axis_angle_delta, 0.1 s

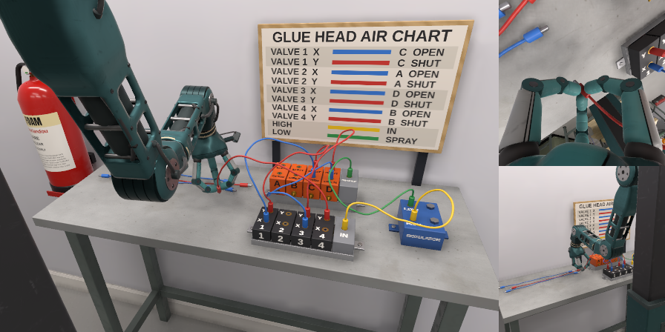R 456 40 59, -21 -27 -94, -80 -50 32, 9, tips 0 -11 134, 11 7 136, -12 7 136. Base. Camera -189 -326 534, 80 35 -48, 37 -93 -5

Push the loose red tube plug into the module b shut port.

position: 0.0 0.0 1.6; gripper: 0.0; thumb: 0.0 0.0 0.1; index: -1.2 -0.4 -1.0; middle: 1.3 -0.4 -0.9
base: 0.0 0.0 0.0
